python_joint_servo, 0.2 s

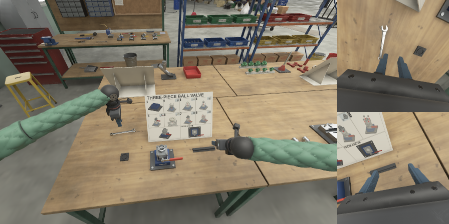R joints 60 69 -94 137 17 -69 -95, 589 -285 136, 64 0 -77, 0 -100 0, 81. L joints 52 52 -62 108 68 -94 153, 724 287 152, 0 0 -100, -97 -23 0, 28. Torso joints 849. Base. Head 0 42. Camera 146 -1 764, 74 0 -68, 0 -100 0
right.servo_j([1.054, 1.200, -1.645, 2.388, 0.303, -1.196, -1.654])
right.gripper.move(0.081)
left.servo_j([0.913, 0.903, -1.075, 1.887, 1.183, -1.638, 2.667])
left.gripper.move(0.028)
torso.move(0.849)
base.move(0.000, 0.000, 0.000)
head.move(-0.001, 0.733)

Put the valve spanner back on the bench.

finish()
